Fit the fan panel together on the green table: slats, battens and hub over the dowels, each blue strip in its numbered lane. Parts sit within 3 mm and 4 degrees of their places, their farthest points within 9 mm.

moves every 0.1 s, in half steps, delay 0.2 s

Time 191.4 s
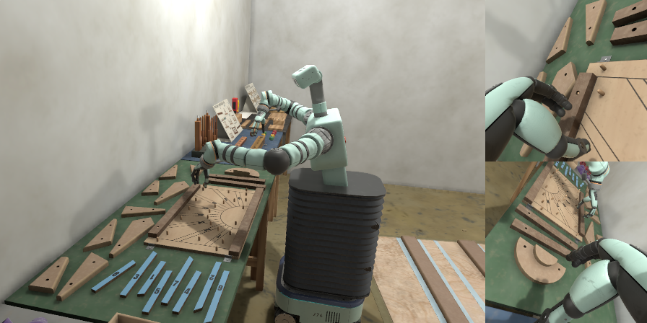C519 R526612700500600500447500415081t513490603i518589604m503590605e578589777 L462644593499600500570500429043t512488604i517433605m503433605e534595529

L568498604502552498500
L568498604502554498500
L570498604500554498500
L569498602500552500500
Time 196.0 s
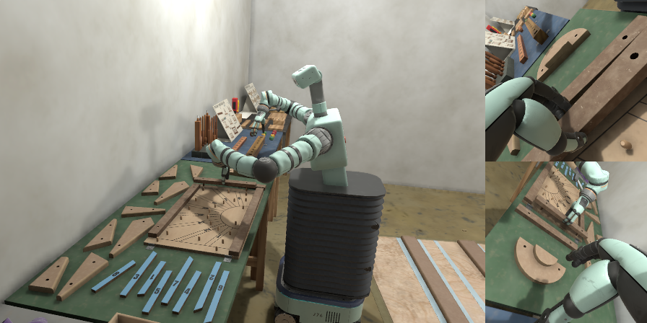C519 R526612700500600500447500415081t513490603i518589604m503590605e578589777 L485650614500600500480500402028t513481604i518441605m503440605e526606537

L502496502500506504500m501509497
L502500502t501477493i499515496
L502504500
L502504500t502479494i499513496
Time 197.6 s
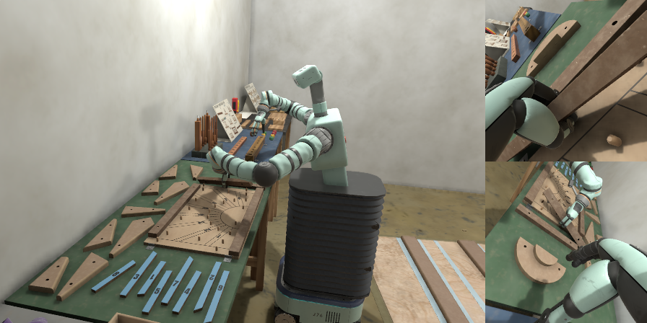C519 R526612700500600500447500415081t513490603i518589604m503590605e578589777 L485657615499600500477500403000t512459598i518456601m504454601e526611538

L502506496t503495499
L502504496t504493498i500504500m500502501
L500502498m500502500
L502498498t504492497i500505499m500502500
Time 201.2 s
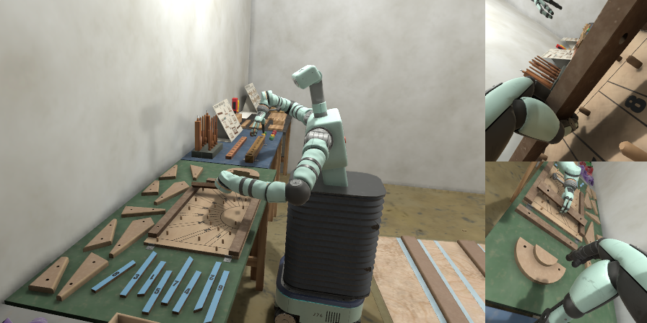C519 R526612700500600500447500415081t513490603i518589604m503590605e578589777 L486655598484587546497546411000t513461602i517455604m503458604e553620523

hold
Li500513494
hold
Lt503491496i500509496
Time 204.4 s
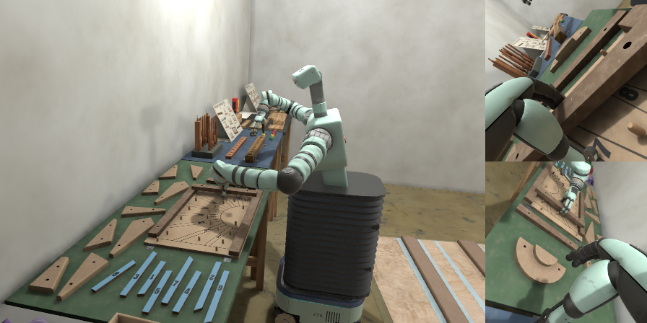C519 R526612700500600500447500415081t513490603i518589604m503590605e578589777 L485655593494597523492522403058t516501600i517431605m504430605e546610523

L502498496486504497500t498489503
L502496496486504497500t499490502
L502484500482506496500t500495501
L502474502479508494500t500500501m500501500
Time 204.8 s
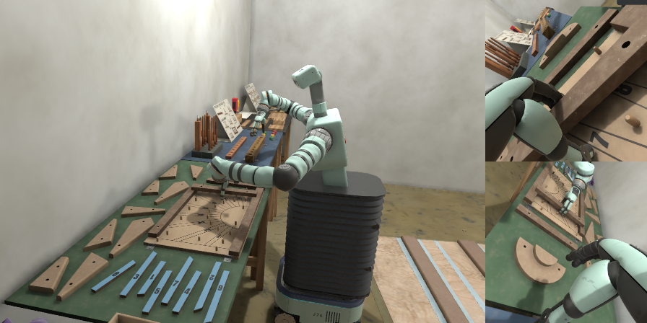C519 R526612700500600500447500415081t513490603i518589604m503590605e578589777 L485655592497599512489512401051t513494604i517431605m503430605e543608525

L502472502486504497500t500499500i500502500
L502474502t500493500i500505500m501503500
L502482500t501487499i500509500m501505500
Lt500500501i500499500m500501500
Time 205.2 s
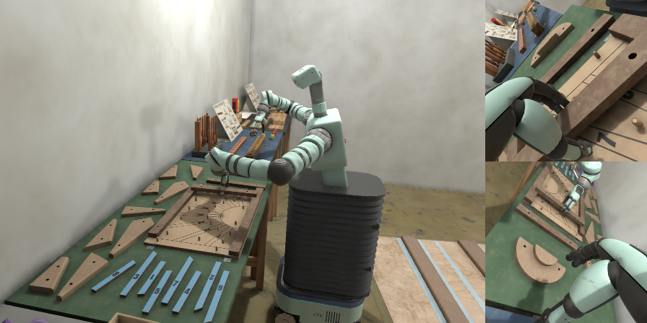C519 R526612700500600500447500415081t513490603i518589604m503590605e578589777 L485651592500600500486500401048t513491604i517432605m503431605e538604526

Lt500504500m500499500
hold
L502500502
L502504504500502500500
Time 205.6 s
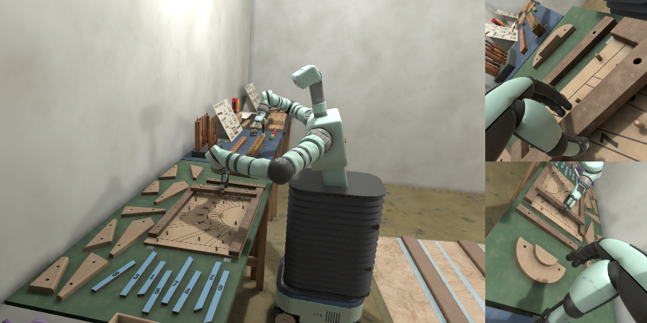C519 R526612700500600500447500415081t513490603i518589604m503590605e578589777 L485649591500600500486500401044t513489604i517432605m504432605e538603526

L502508504
hold
L502500502
Lt500497500i500503500m500503500
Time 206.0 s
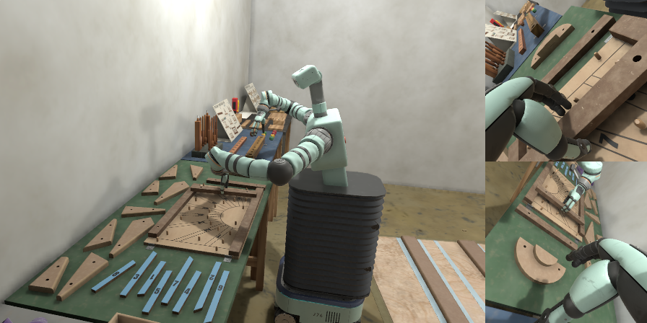C519 R526612700500600500447500415081t513490603i518589604m503590605e578589777 L485651592500600500485500401046t513490604i517432605m504432605e538604527

L502498500t500491500i500508500m500508500
Lt500497500i500501500m500501500
Lt500491499i500505499m500502499
Lt500497500i500503500m500504500
Lt500497500m500504500
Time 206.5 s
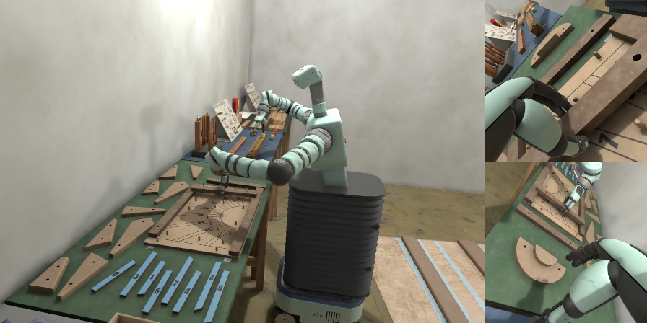C519 R526612700500600500447500415081t513490603i518589604m503590605e578589777 L485651592500600500485500401036t513485604i517436605m504436605e538604527

Lt500503501i500499501m500504501
Lt500495500i500502500m500500499
Lt501486497i500507499m500502499
Lt502479494i500512497m500505498
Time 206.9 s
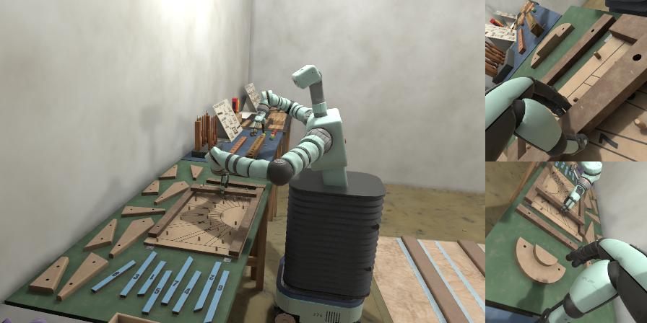C519 R526612700500600500447500415081t513490603i518589604m503590605e578589777 L485651592500600500485500401033t513483605i517438605m504439606e538604527

Lt501482495i500512497m500507498
Lt501482495i500514497m500509498
hold
hold
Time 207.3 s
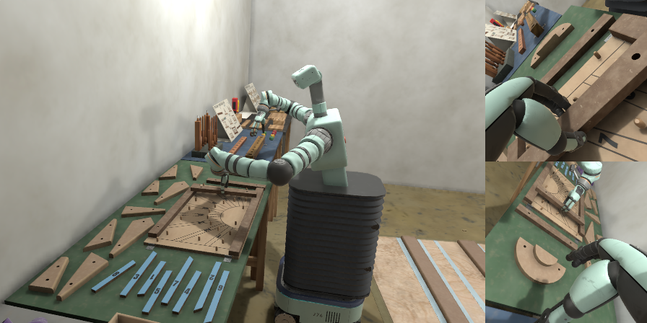C519 R526612700500600500447500415081t513490603i518589604m503590605e578589777 L485651592500600500485500401028t513480604i518439605m504439605e538604527

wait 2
L502496500
L502490500
L503484506
L503482530500502500500
L501486558500504500500
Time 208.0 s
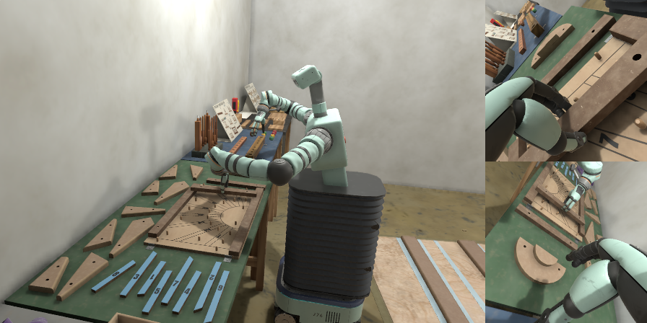C519 R526612700500600500447500415081t513490603i518589604m503590605e578589777 L485650592500600500485500401028t513480604i518440605m504439605e538604527

L501492578500506500500
L499496584500506500500
L500500568500504500500
L502502546
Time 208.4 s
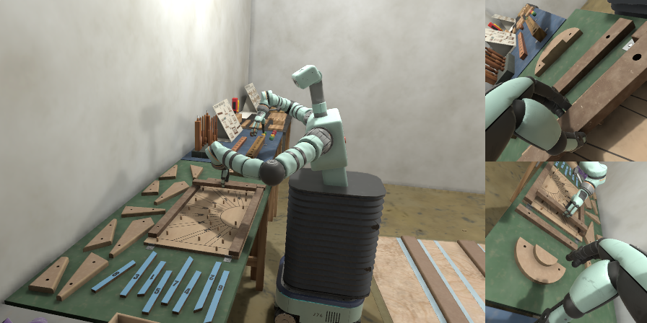C519 R526612700500600500447500415081t513490603i518589604m503590605e578589777 L485649606500600500481500402028t513480604i518440605m504439605e532606532

L504500522
hold
L502496500
hold
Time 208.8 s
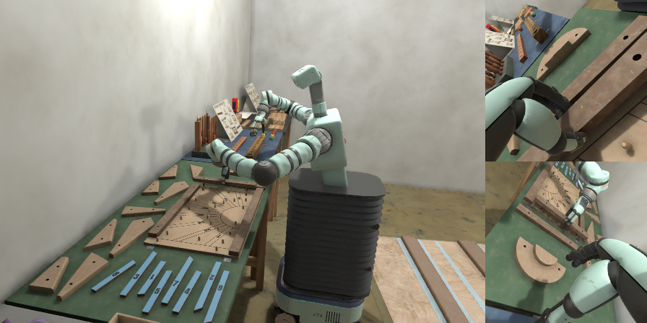C519 R526612700500600500447500415081t513490603i518589604m503590605e578589777 L485650614500600500480500402028t513480604i518440605m504439605e526610538

hold
hold
hold
L502496498
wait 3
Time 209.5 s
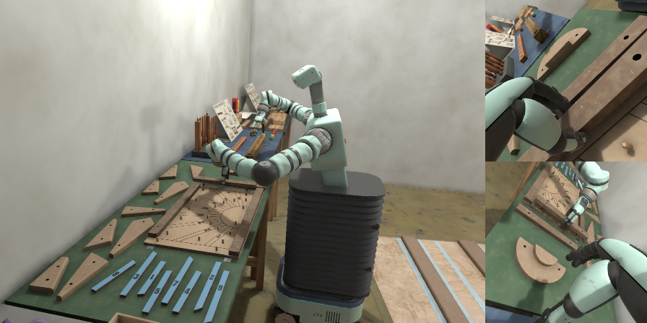C519 R526612700500600500447500415081t513490603i518589604m503590605e578589777 L485650614500600500480500402028t513480604i518440605m504439605e526610538

L502500500t502477493i499515496m500509498
L502504500t502477492i499516495m500509497
L502506498
L504506498498500502500
L504506500
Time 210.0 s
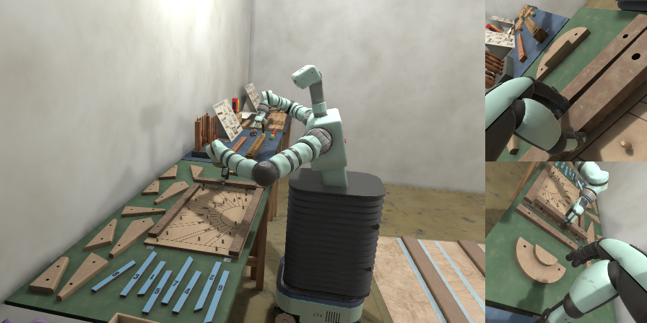C519 R526612700500600500447500415081t513490603i518589604m503590605e578589777 L485650614500600500480500402028t513480604i517440605m503440605e526610538

L504506500t502476492
L502506500t503468487i500521493m501511496
L502508500t504467486i500522492m501512496
L502510500
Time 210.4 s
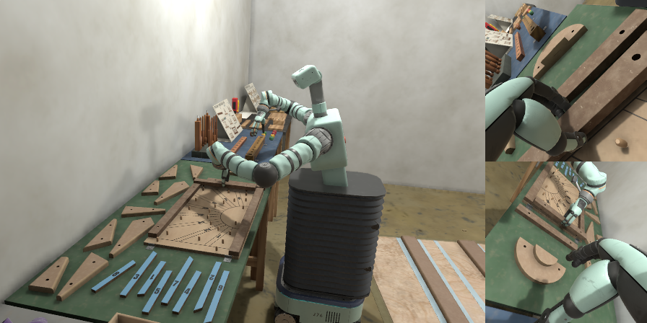C519 R526612700500600500447500415081t513490603i518589604m503590605e578589777 L485653614500600499480499402028t513480604i517440605m503440605e526611538

L502512500t504467486m500512496
L502494500
hold
hold
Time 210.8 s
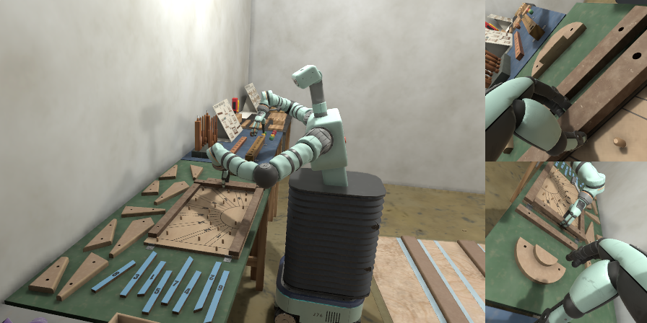C519 R526612700500600500447500415081t513490603i518589604m503590605e578589777 L485654614499600499480499402027t513480604i518441605m504440605e527612538

hold
hold
hold
L502496500
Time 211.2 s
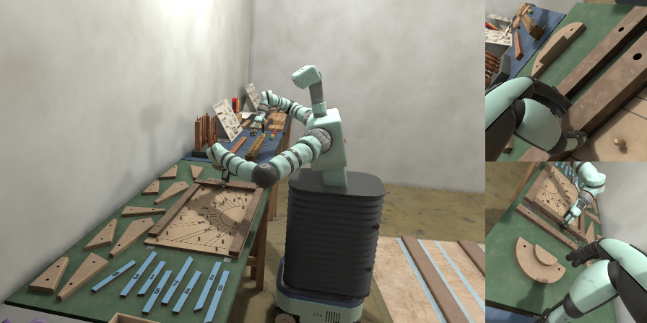C519 R526612700500600500447500415081t513490603i518589604m503590605e578589777 L485654614500600499480499402027t514480604i519441605m504440605e526612538

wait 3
Lt502477493i499515496m500508498
Lt500494499i500504500m500502500
Lt500501500i500499500m500499500
Lt500501500i500499500m500499500
Lt500501500i500498500m500498500
Lt500502500i500498500m500498500
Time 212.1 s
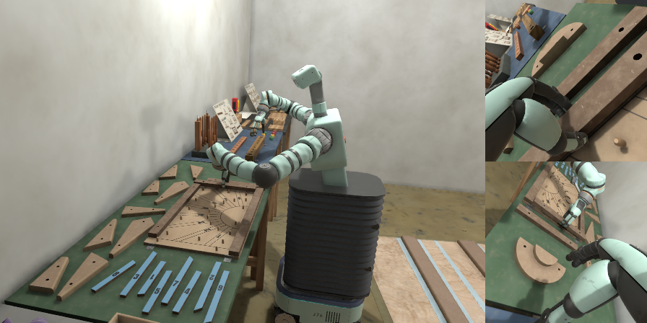C519 R526612700500600500447500415081t513490603i518589604m503590605e578589777 L485654614500600499480499402030t514482605i519439606m504439606e526612538

Lt500508500i500494500m500494500
Lt500506500i499495500m500496500
Lt499503500i499498500m499498500
hold
hold
